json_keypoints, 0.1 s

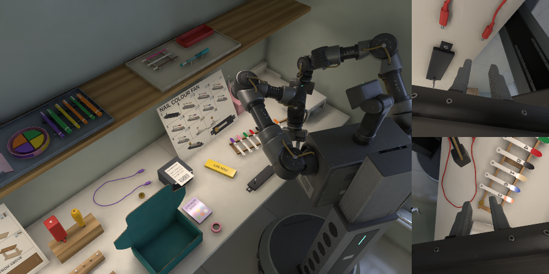R 463 27 946, -24 17 -96, 59 80 0, 30. L 257 123 838, -49 15 -86, -63 -75 23, 30. Base. Camera -581 757 2030, 65 -17 -74, -25 -97 0
{"right": {"points": [491.7, 6.0, 1060.7, 448.2, 6.5, 946.1, 477.9, 46.7, 945.9]}, "left": {"points": [315.3, 105.1, 941.2, 241.3, 103.8, 843.5, 272.8, 141.4, 832.1]}, "base": [0.0, 0.0, 0.000]}

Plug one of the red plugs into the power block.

{"right": {"points": [470.5, 15.0, 1014.8, 426.1, 30.9, 901.6, 465.2, 62.1, 901.7]}, "left": {"points": [304.2, 46.7, 928.9, 244.6, 70.0, 824.3, 283.4, 102.1, 821.5]}, "base": [0.2, 0.0, 0.000]}
